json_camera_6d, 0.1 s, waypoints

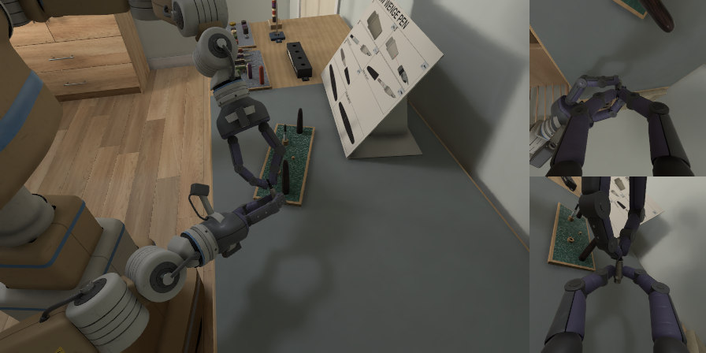R 16 41 576, 71 -39 59, 60 -13 -79, 7, tips 0 -11 146, 0 13 146. L 5 5 572, 38 91 14, 92 -39 5, 0, tips 0 9 146, 0 -8 146. Base. Camera 560, -5 -69 -72
{"right": {"position": [0.016, 0.041, 0.576], "rotation": [-0.385, -0.913, -0.136, 0.596, -0.133, -0.792], "gripper": 0.007, "thumb": [0.000, -0.011, 0.146], "index": [0.000, 0.013, 0.146]}, "left": {"position": [0.005, 0.005, 0.572], "rotation": [-0.097, -0.111, 0.989, 0.919, -0.392, 0.046], "gripper": 0.000, "thumb": [0.000, 0.009, 0.146], "index": [0.000, -0.008, 0.146]}, "base": [0.000, 0.000, 0.000]}

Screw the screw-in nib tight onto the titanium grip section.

{"right": {"position": [0.017, 0.042, 0.576], "rotation": [-0.382, -0.912, -0.147, 0.605, -0.126, -0.786], "gripper": 0.000, "thumb": [0.000, 0.009, 0.136], "index": [0.000, -0.017, 0.129]}, "left": {"position": [0.005, 0.005, 0.572], "rotation": [0.517, -0.336, 0.787, 0.766, -0.227, -0.601], "gripper": 0.001, "thumb": [0.000, 0.001, 0.142], "index": [0.000, 0.004, 0.141]}, "base": [0.000, 0.000, 0.000]}
